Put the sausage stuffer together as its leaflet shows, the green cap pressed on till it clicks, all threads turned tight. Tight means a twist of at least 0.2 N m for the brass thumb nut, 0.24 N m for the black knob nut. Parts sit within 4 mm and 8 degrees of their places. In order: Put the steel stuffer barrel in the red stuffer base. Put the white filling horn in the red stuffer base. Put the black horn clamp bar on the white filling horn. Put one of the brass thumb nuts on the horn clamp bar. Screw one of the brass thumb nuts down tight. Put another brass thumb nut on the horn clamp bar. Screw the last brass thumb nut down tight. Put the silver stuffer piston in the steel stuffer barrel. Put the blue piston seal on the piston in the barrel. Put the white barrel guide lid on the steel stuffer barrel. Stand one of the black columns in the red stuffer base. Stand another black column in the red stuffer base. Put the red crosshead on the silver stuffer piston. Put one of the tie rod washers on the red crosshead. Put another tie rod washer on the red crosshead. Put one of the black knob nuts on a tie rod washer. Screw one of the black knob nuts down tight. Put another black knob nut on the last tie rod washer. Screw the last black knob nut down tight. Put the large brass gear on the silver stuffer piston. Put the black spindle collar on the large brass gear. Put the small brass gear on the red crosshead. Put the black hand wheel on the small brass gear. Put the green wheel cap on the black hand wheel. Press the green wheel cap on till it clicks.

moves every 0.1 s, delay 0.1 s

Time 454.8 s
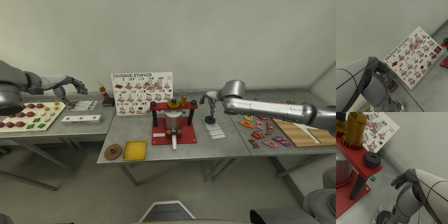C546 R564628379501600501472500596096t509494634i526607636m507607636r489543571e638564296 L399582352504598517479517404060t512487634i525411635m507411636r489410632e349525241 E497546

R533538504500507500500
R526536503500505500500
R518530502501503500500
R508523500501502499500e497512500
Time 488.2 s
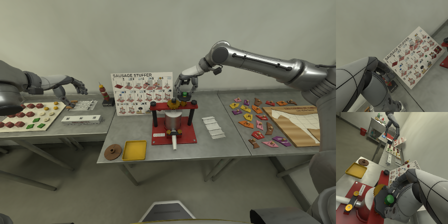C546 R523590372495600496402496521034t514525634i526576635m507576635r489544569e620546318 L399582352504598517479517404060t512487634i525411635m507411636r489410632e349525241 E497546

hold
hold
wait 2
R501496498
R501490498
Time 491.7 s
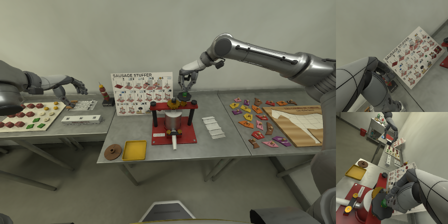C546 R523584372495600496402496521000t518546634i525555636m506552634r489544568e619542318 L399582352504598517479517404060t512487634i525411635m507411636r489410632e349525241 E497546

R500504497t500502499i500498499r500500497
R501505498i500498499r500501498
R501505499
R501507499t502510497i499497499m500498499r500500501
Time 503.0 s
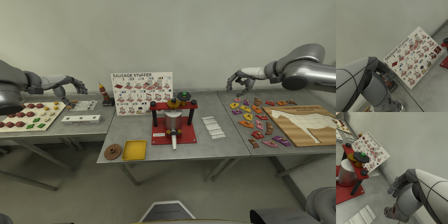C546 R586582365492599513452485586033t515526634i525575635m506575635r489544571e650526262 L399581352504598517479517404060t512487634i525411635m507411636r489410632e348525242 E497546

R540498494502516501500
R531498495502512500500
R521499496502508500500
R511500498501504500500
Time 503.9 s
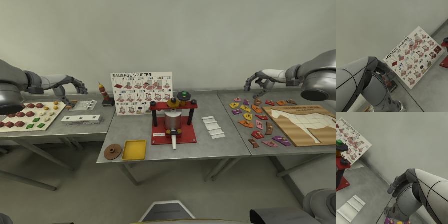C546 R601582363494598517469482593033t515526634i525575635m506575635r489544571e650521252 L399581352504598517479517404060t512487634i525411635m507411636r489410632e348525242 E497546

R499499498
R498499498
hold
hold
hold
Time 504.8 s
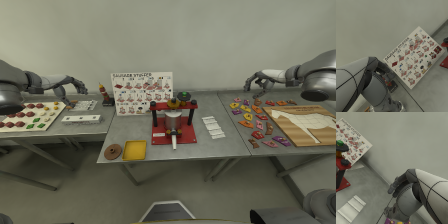C546 R601582363494598517469482593033t515526634i525575635m506575635r489544571e650521252 L399581352504598517479517404060t512487634i525411635m507411636r489410632e348525242 E497546

hold
hold
hold
hold
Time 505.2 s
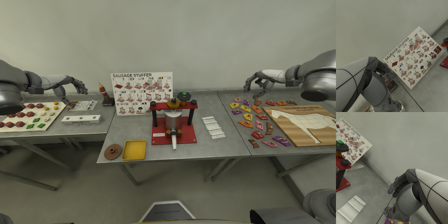C546 R601582363494598517469482593033t515526634i525575635m506575635r489544571e650521252 L399581352504598517479517404060t512487634i525411635m507411636r489410632e348525242 E497546

done
